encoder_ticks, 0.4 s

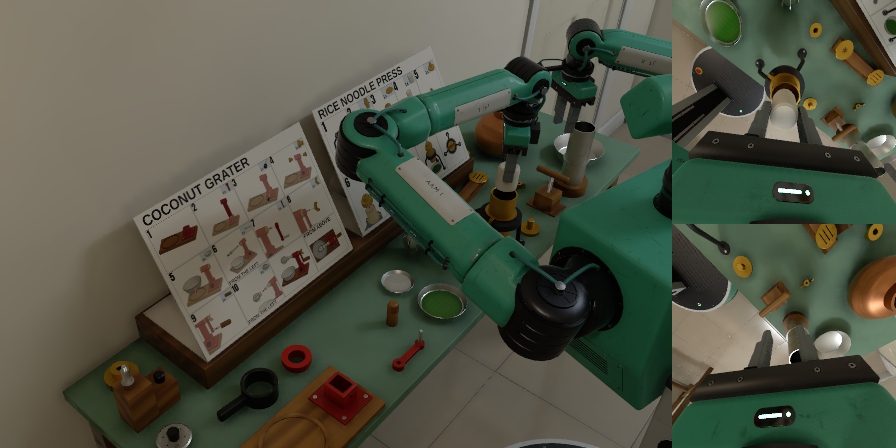R joints 96 62 -83 108 -84 100 -29, 543 -348 224, 1 1 -100, 97 -25 1, 35. L joints 104 8 -87 101 -77 92 -42, 461 -85 242, 1 0 -100, 71 -71 0, 38. Torso joints 541. Base. Camera -373 916 1111, 64 -44 -63, -56 -83 0
3141,2759,1099,3275,1094,3185,1714,35,3228,2140,1053,3198,1176,3094,1574,38,541,0,0,2048

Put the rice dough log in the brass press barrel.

3141,2759,1099,3275,1094,3185,1714,35,3205,2142,1034,3208,1150,3075,1578,36,541,0,0,2048
